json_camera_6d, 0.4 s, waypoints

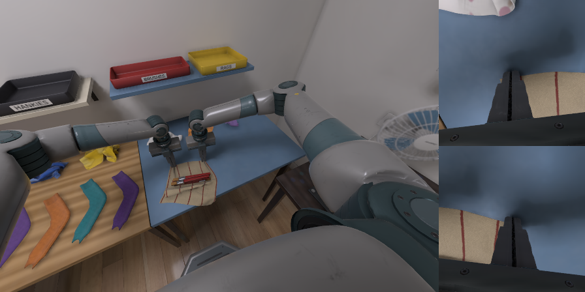R -85 68 780, 0 65 76, 96 -21 18, 2. L -238 95 757, 0 65 76, 95 -24 21, 2. Base. Head -23 49. Camera 650, 0 -65 -76
{"right": {"position": [-0.085, 0.068, 0.780], "rotation": [-0.274, -0.727, 0.629, 0.962, -0.208, 0.178], "gripper": 0.002}, "left": {"position": [-0.238, 0.095, 0.757], "rotation": [-0.318, -0.717, 0.620, 0.948, -0.242, 0.208], "gripper": 0.002}, "base": [0.000, 0.000, 0.000], "head": [-0.395, 0.858]}

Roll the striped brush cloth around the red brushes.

{"right": {"position": [-0.095, 0.060, 0.787], "rotation": [-0.298, -0.723, 0.624, 0.955, -0.216, 0.205], "gripper": 0.000}, "left": {"position": [-0.247, 0.090, 0.761], "rotation": [-0.335, -0.718, 0.610, 0.942, -0.266, 0.204], "gripper": 0.000}, "base": [0.000, 0.000, 0.000], "head": [-0.395, 0.858]}
